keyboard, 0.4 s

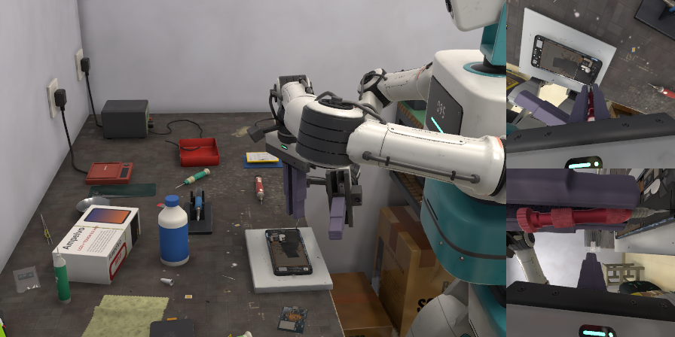R 163 560 969, -19 6 -98, 16 99 3, 0. L 94 574 1083, 6 100 4, -58 0 81, 11. Base. Camera 646, 0 41 91, 100 -1 0

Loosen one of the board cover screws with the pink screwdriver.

L> d4 s2 q50 x11
